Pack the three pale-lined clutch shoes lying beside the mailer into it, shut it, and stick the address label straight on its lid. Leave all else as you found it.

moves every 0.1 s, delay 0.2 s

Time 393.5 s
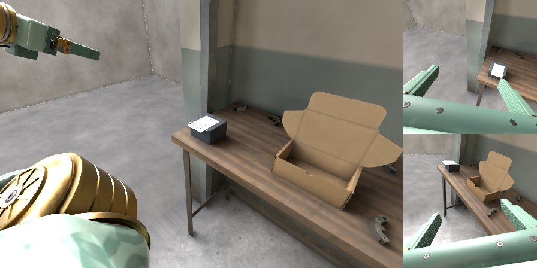C534 R583558254485532594588462528110e584592152 L427520371531542585589519458110e393563301 E559534

hold
E490506
E465520
E432540
E402557
E386567
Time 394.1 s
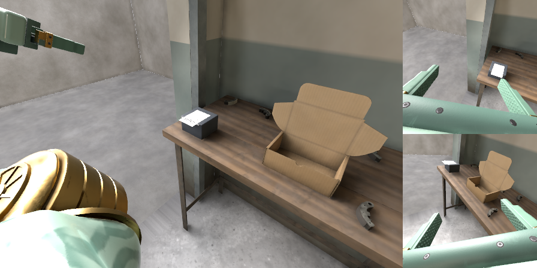C538 R579556265473532591584462538110e592591164 L409519362521542588593519469110e385562288 E552538

E387566
E407555
E440535
hold
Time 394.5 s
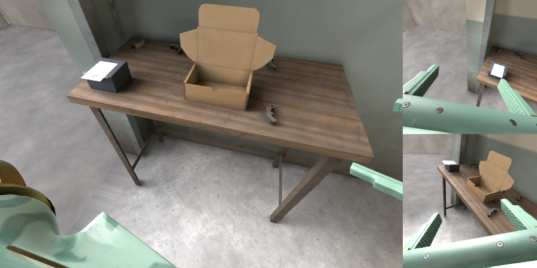C554 R553551301434532568557462573110e611585218 L358513310478542588597519515110e370556233 E525554

hold
hold
hold
hold
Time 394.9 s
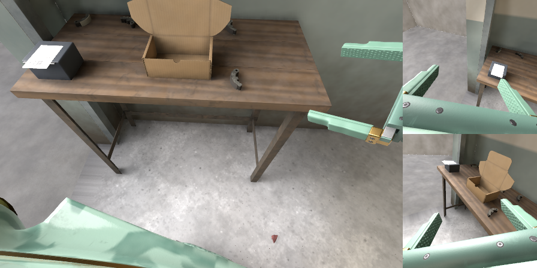C557 R546550308428532561549462578110e612584231 L351512296469542585595519526110e371555221 E519557

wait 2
R500497499e503495498 L500497499e501495494
R500492499e506486496 L500493499e503487486
R500487499e506479494 L500488498e503481482
R500482499e505474492 L500483498e503475481
R500479499501500500500e504471492 L500479499e502471482
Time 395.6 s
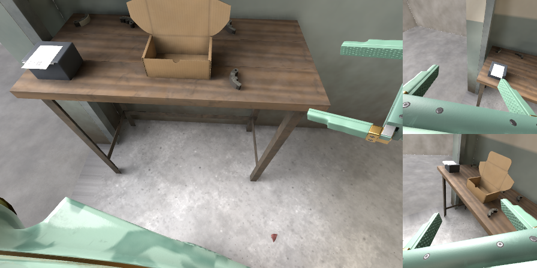C557 R546549308427532561549462578110e614583231 L351512296469542585595519526110e371554218 E519557

R500475499e505469495 L500475499e500468484
R500475499e504470498 L500475499501500500500e500468486
R500477500e502473497 L500477500e500472489
R500480500e501475496 L500480500e499474491
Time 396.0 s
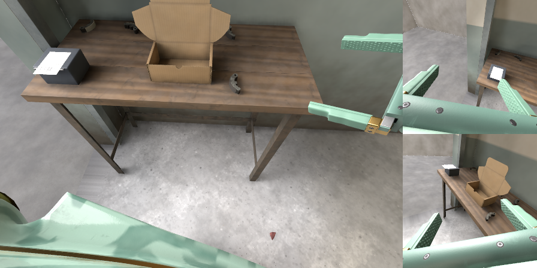C557 R547548311428531561549461578110e618576232 L352511300468542585595519526110e373547213 E519557

R500480500e501475496 L500480500e499474492
R500481499e500476496 L500480500e499475492
R501480500e500476496 L500480500e499475492
R500481500e500476496 L500481500e499475493
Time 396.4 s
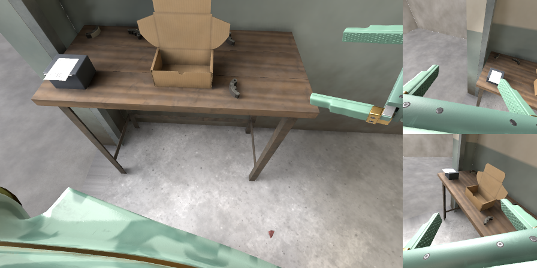C557 R548548314427531561549461578110e619576233 L353510302469541585595519526110e374546213 E519557

R500480500e500475497 L500480500e499474493
R500479500e500475497 L500478500e499473493
R501478500e500474497 L500478500e499472493
R501478500e500475497 L501479500e499473493
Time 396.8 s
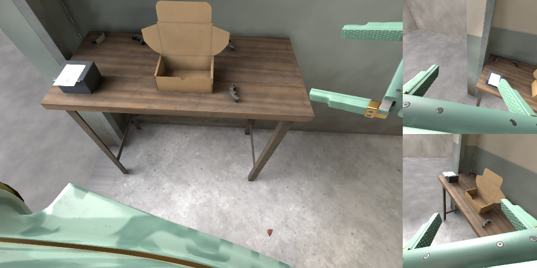C557 R549548317427531561549461578110e620572235 L354511306469541585595519526110e374541212 E519557

R500479500e500475497 L501479500e499473494
R500480500e500476497 L500480500e500473494
R500479500e501475498 L500479500e500472494
R500481500e501476498 L500480500e500474494
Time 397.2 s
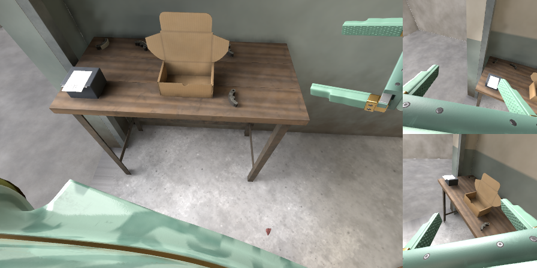C557 R550548320427531561549461578110e621571236 L355511308468541585595519526110e375539212 E519557

R500482500e500477498 L500481500e500475494
R500481499499500500500e500477497 L500481500e500474494
R500480500e501475497 L500480500e500472495
R501482500e501476496 L501481500499500500500e500475496
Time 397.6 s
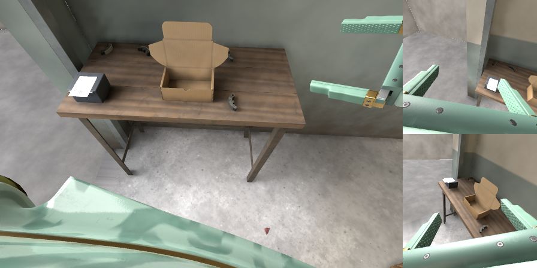C557 R550549322427531561549461578110e622569236 L356511310468541585595519526110e376536211 E519557

R501486500e501479495 L501485500e500480497
R500491500e501484496 L500490501e500487498
R500496500e501492498 Le500495499
Re501497500 L500499500
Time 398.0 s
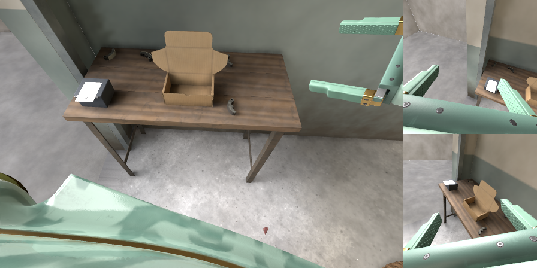C557 R551550323428532561549462578110e623569236 L356513312468542585595519526110e376536211 E519557

hold
R500498500
hold
hold
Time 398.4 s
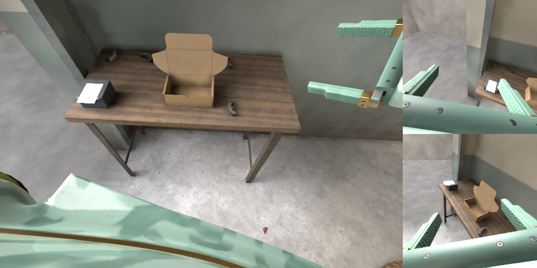C557 R551551324427532561549462578110e623569236 L356513312468542585595519526110e376537211 E519557

L501499501500501500500
L504501504500502498500
L508503509499503496500e497494505
L513506514497505493500e496487507
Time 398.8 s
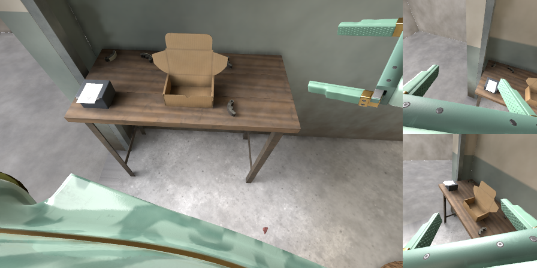C557 R551551324428532561549462578110e623569236 L356513312469542585595519525110e376537211 E519557

L518509519496507490500e495485508
L524512523495508487500e493484513
L529515526494508484500e491484518
L534519527492509481500e491482520
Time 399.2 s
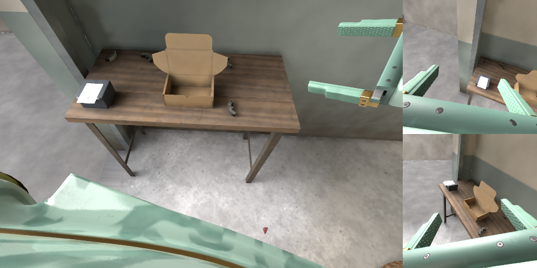C557 R551551324428532561549462578110e623569236 L363516320482549585598507516110e374531215 E519557

L539523528490509478500e491480524
L543526527487508475500e491479528
L547529526484507472500e491480532
L549531524482505469500e492482536
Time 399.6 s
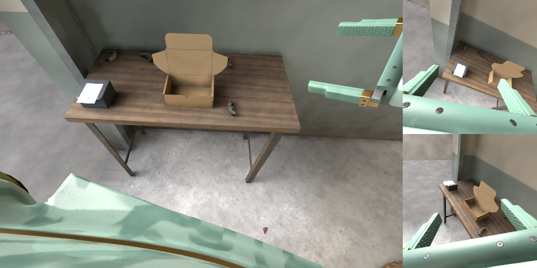C557 R551551324428532561549462578110e623569236 L379525332510562578597478505110e370522226 E519557

L551534522478502466500e493485539
L551537520475499465500e495488543
L550540518471495463500e496493546
L547542516467491462500e497499546
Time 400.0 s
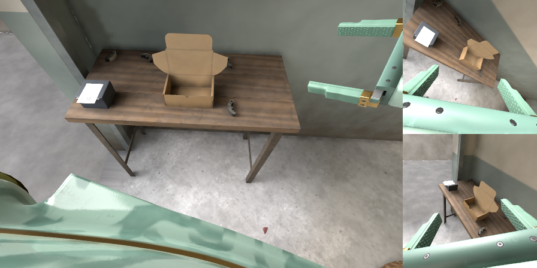C557 R551551324428532561549462578110e623569236 L398538341542568560581442510110e367516239 E519557

L543545515463487463500e499504548
L538549516460483464500e501511548
L534552518459479465500e503517546
L532554522459475467500e504525542
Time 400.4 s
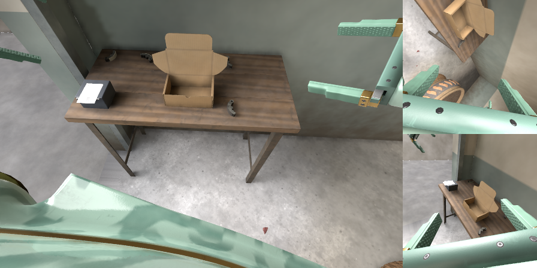C557 R551551324428532561549462578110e623569236 L421560350576556533528425560110e366517265 E519557

L531554528461470470500e505534538
Re500500500 L531547535466468475500e507537532
L529535539473467479500e508538525
L523522539479468484500e508534516
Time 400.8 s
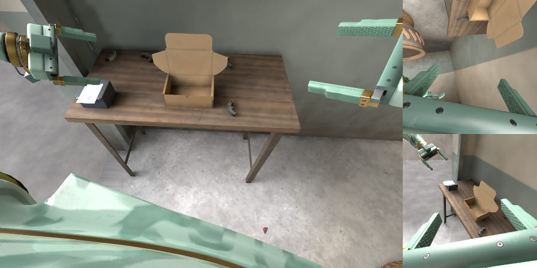C557 R551551324428532561549462578110e623569236 L435583361585536539470474592110e368531282 E519557

L516511536482470487500e507530510
L508507531483471488500e506529506
L500508524483471489500e505530501
L494509519483472489500
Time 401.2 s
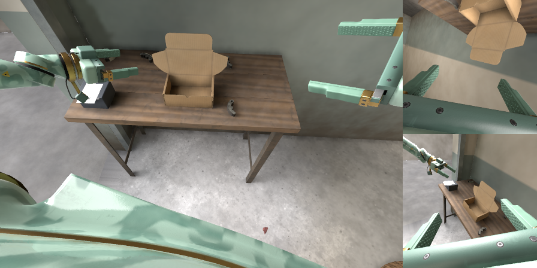C557 R551550324428532561549462578110e623569236 L444591376572532561433510574110e370541286 E519557

L488513511482473489500
L482515504481473490500e504528491
L478518497480474491500e504528488
L475520490480475491500e504526486
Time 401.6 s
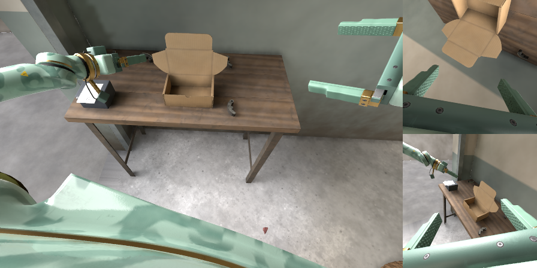C557 R551550324428532561549462578110e623569236 L441598384546543578413541528110e373557285 E519557

L474520485481477492500e504523485
L473520481481479493500e504521484
L472519478482480495500e503519483
L473517476483482496500e503517483
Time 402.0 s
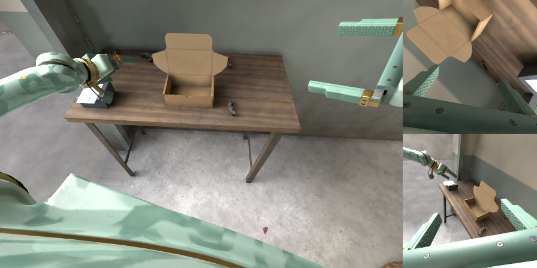C557 R551550324427532561549462578110e623569236 L432606380527560576417554487110e374565280 E519557

L475515474485484497500e503514484
L477512475487486498500e502510485
L478510476488487498500e502509486
L480508477489489498500e502508487
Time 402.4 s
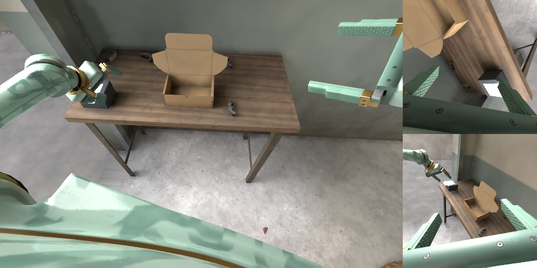C557 R551551324427532561549462578110e623569236 L420614369512576563430552452110e375573272 E519557

L483507480491491499500e501506489
L486505484493493500500e501504491
L489503487495495500500e501503494
L492502490496496501500e500502496
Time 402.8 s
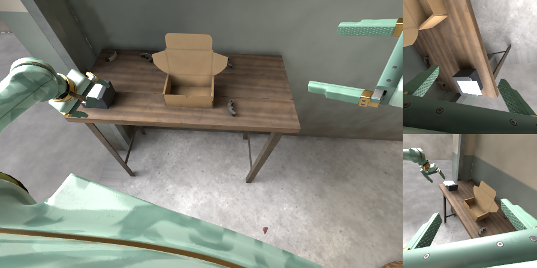C557 R551550324427532561549462578110e623569236 L410618358505586550442543431110e376577265 E519557

L495501494497497501500e500501498
L498500498499499500500
hold
hold
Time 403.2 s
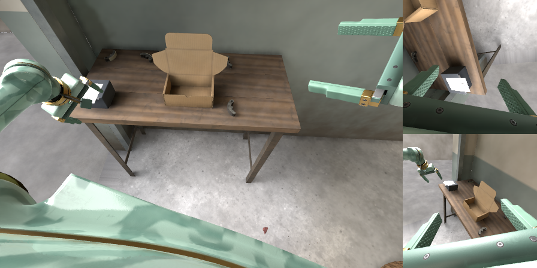C557 R551550324427532561549462578110e623569236 L407619354502589546446539426110e376577263 E519557

hold
B501502499
B505505497
B509510493
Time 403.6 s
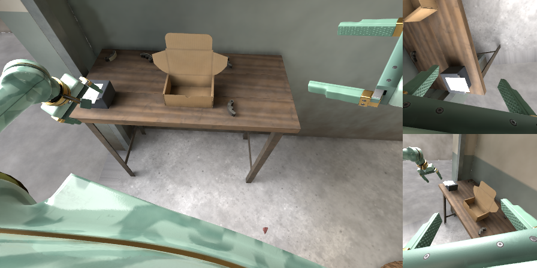C557 R551550324427532561549462578110e623569236 L407619355502589546446540426110e376577264 E519557

B512514490
B516518488
B519522486
B522525483
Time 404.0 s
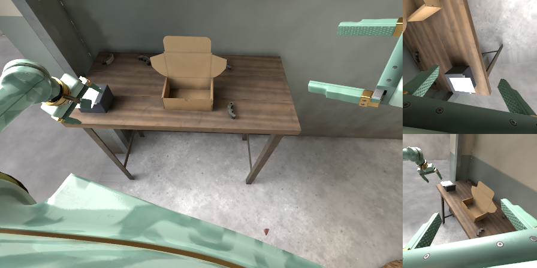C557 R551550324428532561549462578110e623569236 L407619355502589546446540426110e376577264 E519557

B525528481
B528531479
B530534477
B532536476
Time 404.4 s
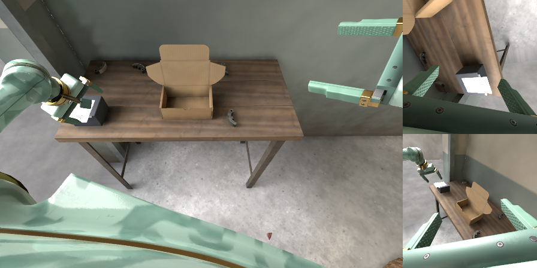C557 R551550324428532561549462578110e623569236 L407619355502589546446540426110e376577264 E519557

B533537475
B534537475
B534538475
B533537475
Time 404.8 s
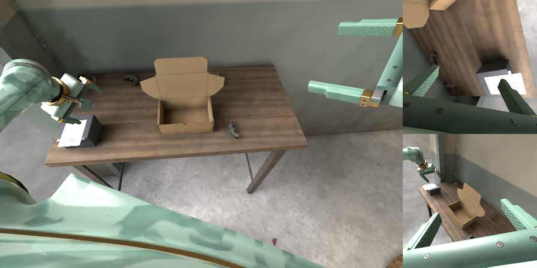C557 R551550324428532561549462578110e623569236 L407619355502589546446540426110e377577264 E519557

B533537475
B532536475
B531535477
B529532479
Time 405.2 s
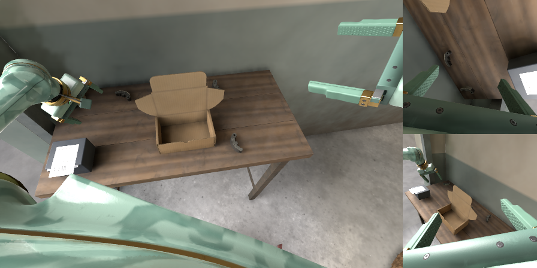C557 R551550324428532561549462578110e623569236 L407619355502589546446540426110e376577264 E519557

B526529480
B523526482
B520523485
B517519487
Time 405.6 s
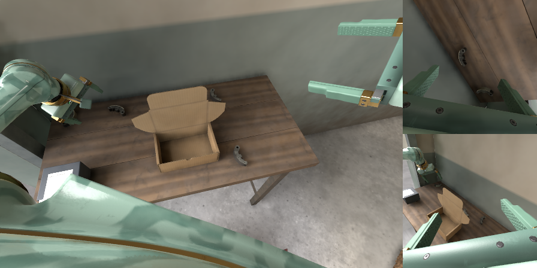C557 R551551324428532561549462578110e624569235 L407620354502589546446539426110e377577260 E519557

B514516489
B510512492
B506507496
hold
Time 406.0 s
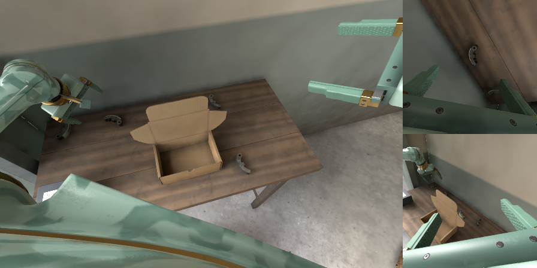C557 R551551324428532561549462578110e623569236 L407620354502589546446539426110e377577263 E519557

hold
hold
hold
hold
